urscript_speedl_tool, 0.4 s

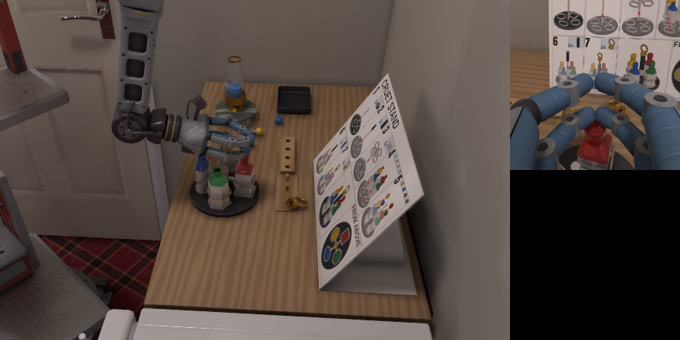R -19 667 930, 95 29 8, 8 -1 -100, 0, tips 18 -9 146, 18 7 147, -18 7 148, -18 -7 148. Base. Camera 827, 0 62 78, 100 0 0

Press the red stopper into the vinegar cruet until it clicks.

speedl(in_tool([-0.021, -0.002, 0.006, 0.00, 0.00, 0.00]), a=5)
rq_move(255)
set_thumb([0.000, 0.045, -0.024])
set_index([0.000, -0.064, -0.038])
set_middle([0.000, -0.065, -0.040])
set_ring([0.000, 0.068, -0.040])
set_base([0.000, 0.000, 0.000])
